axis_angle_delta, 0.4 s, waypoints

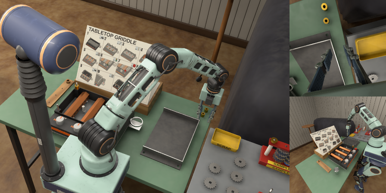R 521 -330 100, -2 0 -100, -4 -100 0, 40. Base. Camera -592 -338 1241, 69 20 -70, 35 -93 8

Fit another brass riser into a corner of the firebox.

position: 9.8 0.9 -3.4; rotation: -0.32 -0.95 -0.01 1.0
base: 0.0 0.0 0.0
